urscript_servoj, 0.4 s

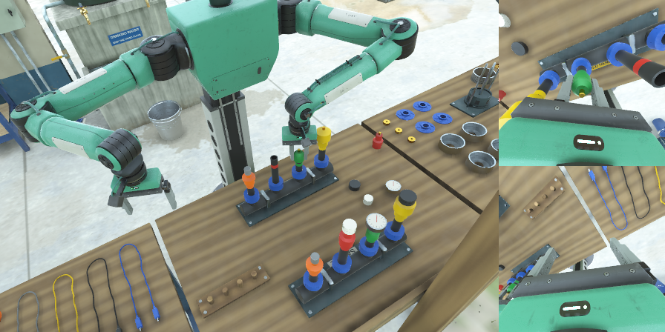R joints 80 79 -74 111 -89 96 -124, 488 -462 323, 1 1 -100, -41 -91 -1, 108. L joints 90 25 -108 119 80 -74 63, 431 46 175, 0 0 -100, -53 -85 0, 35. Torso joints 778. Base. Camera 1093 -415 983, -64 26 -72, 48 87 -11
servoj([1.3980, 1.3827, -1.2848, 1.9440, -1.5577, 1.6806, -2.1565]) # right
rq_move(4) # right
servoj([1.5623, 0.4403, -1.8910, 2.0727, 1.3998, -1.2866, 1.0979]) # left
rq_move(174) # left
set_torso([0.778])
set_base([0.000, 0.000, 0.0000])

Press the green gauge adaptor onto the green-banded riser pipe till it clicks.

servoj([1.3994, 1.3765, -1.2837, 1.9350, -1.5568, 1.6850, -2.1593]) # right
servoj([1.5328, 0.4360, -1.9133, 2.0505, 1.3726, -1.2636, 1.0896]) # left
rq_move(196) # left
set_torso([0.776])
set_base([0.000, 0.000, -0.0003])
